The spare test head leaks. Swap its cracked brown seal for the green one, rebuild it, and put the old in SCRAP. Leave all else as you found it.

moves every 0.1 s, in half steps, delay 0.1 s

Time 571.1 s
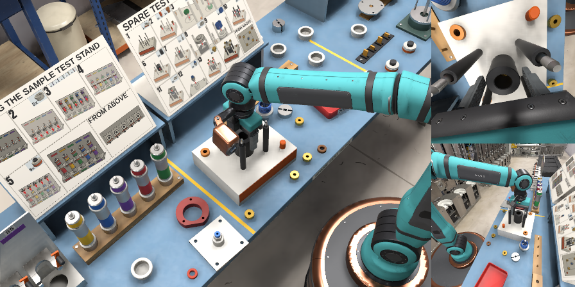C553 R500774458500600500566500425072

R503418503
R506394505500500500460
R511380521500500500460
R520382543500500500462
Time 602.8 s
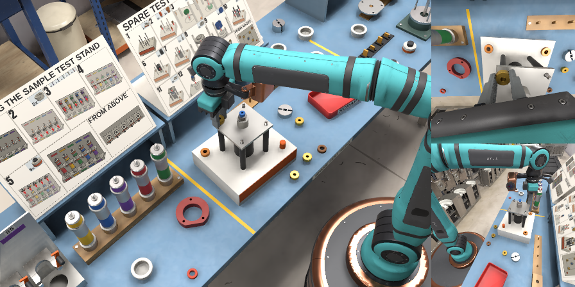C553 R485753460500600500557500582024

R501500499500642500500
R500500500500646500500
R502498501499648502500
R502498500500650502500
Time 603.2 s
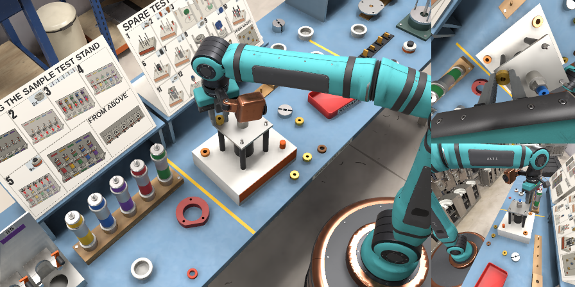C553 R484753460500600500598500521024

R502498500500650502500
R502498500500648500500
R502500499500648500500
R502500499500648500500
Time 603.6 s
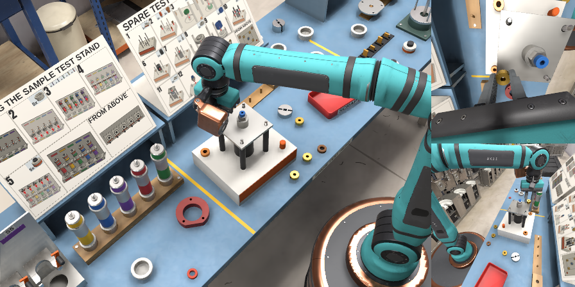C553 R484753460500600500581500441024

R501500499500648500500
R503500499500648500500
R502500501500648500500
R502500500500650500500
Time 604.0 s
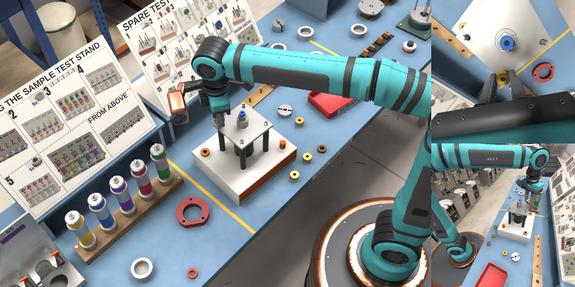C553 R484753460500600500512500401024

R502500500500650500500
R502500499500650500500
R502498499500648500500
R501498499500648500500
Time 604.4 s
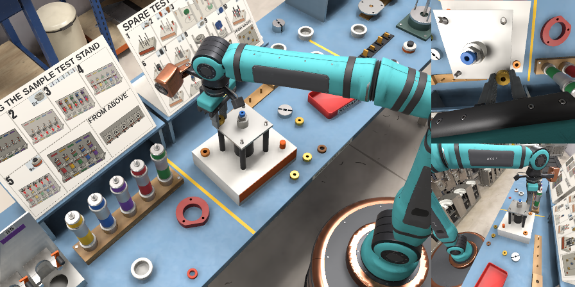C553 R484753460500600500434500425024

R501498498500648500500
R503498499500648500500
R502500498500648500500
R502500500500648500500
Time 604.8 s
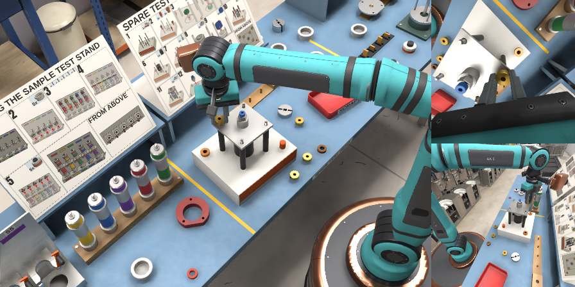C553 R484753460500600500400500498024

R502500500500650500500
R502500499500650500500
R502500499500644500500
R501498499500616500500
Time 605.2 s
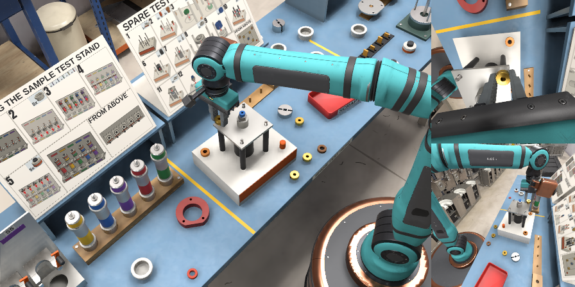C553 R484753460500600500432500573024

R501498498500582500500
R500498500500546500500
hold
hold
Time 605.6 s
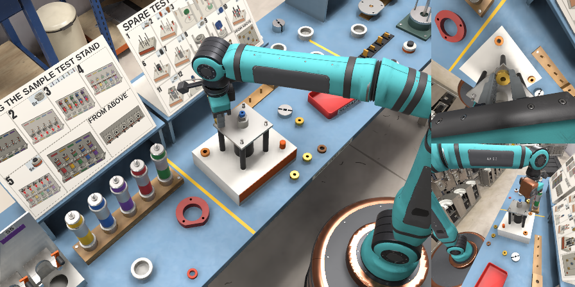C553 R484753460500600500480500598024

hold
hold
R502500500500500500515
R502500500500500500509
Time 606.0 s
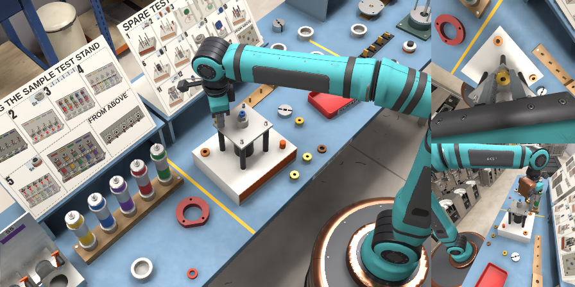C553 R484753460500600500483500599024

R502498498500492500500
R502496498500454500500
R502496498500408500500
R502498500500372500500
